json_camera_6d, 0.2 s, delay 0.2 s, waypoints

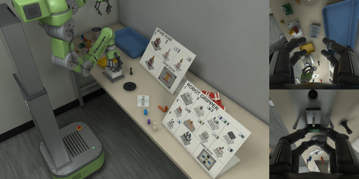R -126 -138 1688, 19 87 45, 81 -40 44, 20, tips 18 -18 146, 18 18 147, -18 6 143, -18 -6 142. L -232 -583 1825, 1 74 68, 93 -25 26, 40, tips 18 28 146, 18 -28 146, -18 -28 146, -18 28 147. Base. Camera 1124, -1 -74 -68
{"right": {"position": [-0.126, -0.138, 1.688], "rotation": [-0.562, -0.284, 0.777, 0.805, -0.402, 0.436], "gripper": 0.020, "thumb": [0.018, -0.018, 0.146], "index": [0.018, 0.018, 0.147], "middle": [-0.018, 0.006, 0.143], "ring": [-0.018, -0.006, 0.142]}, "left": {"position": [-0.232, -0.583, 1.825], "rotation": [-0.362, -0.629, 0.688, 0.932, -0.249, 0.263], "gripper": 0.040, "thumb": [0.018, 0.028, 0.146], "index": [0.018, -0.028, 0.146], "middle": [-0.018, -0.028, 0.146], "ring": [-0.018, 0.028, 0.147]}, "base": [0.000, 0.000, 0.000]}

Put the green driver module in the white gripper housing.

{"right": {"position": [-0.126, -0.137, 1.688], "rotation": [-0.558, -0.283, 0.780, 0.810, -0.387, 0.440], "gripper": 0.023, "thumb": [0.018, -0.019, 0.146], "index": [0.018, 0.019, 0.147], "middle": [-0.018, 0.008, 0.143], "ring": [-0.018, -0.008, 0.143]}, "left": {"position": [-0.231, -0.583, 1.825], "rotation": [-0.352, -0.634, 0.688, 0.936, -0.243, 0.255], "gripper": 0.040, "thumb": [0.018, 0.027, 0.146], "index": [0.018, -0.028, 0.147], "middle": [-0.018, -0.028, 0.147], "ring": [-0.018, 0.028, 0.147]}, "base": [0.001, 0.000, -0.001]}
